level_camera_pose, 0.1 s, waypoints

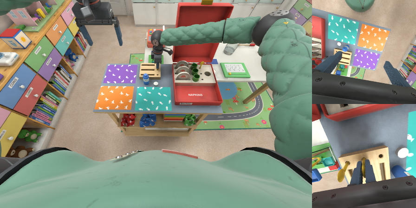R 14 631 671, 0 100 0, -1 0 -100, 8. L -201 293 448, 0 100 0, -100 0 0, 110. Base. Head 0 60. Camera 1456, 0 87 49, 100 0 0
R503658418500600500499500400008 L450573362500600500400500500110 B500500500 E500500

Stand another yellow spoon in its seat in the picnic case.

R503651418500600500498500400007 B500499500 E499500
